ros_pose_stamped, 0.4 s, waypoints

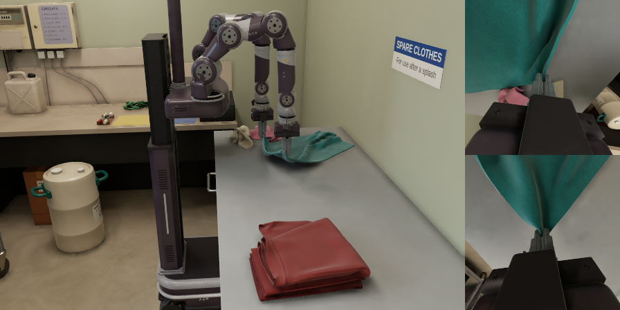R 365 -251 907, 1 0 -100, 100 -3 1, 4. L 306 32 885, 1 0 -100, -100 -9 -1, 5. Base. Camera 59 -1765 1534, 6 92 -38, 100 -7 -2
right_pose: {position: {x: 0.3648, y: -0.2512, z: 0.9069}, orientation: {x: 0.717, y: 0.697, z: 0.004, w: 0.003}}
right_gripper: {position: 0.0043}
left_pose: {position: {x: 0.3065, y: 0.0324, z: 0.8850}, orientation: {x: -0.739, y: 0.674, z: -0.004, w: 0.001}}
left_gripper: {position: 0.0049}
base: {forward: 0.0000, left: 0.0000, turn_left: 0.000}

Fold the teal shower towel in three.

right_pose: {position: {x: 0.3694, y: -0.2565, z: 0.9369}, orientation: {x: 0.693, y: 0.721, z: 0.009, w: 0.013}}
right_gripper: {position: 0.0000}
left_pose: {position: {x: 0.3317, y: 0.0358, z: 0.9300}, orientation: {x: -0.739, y: 0.673, z: -0.015, w: 0.002}}
left_gripper: {position: 0.0064}
base: {forward: 0.0001, left: 0.0004, turn_left: 0.000}
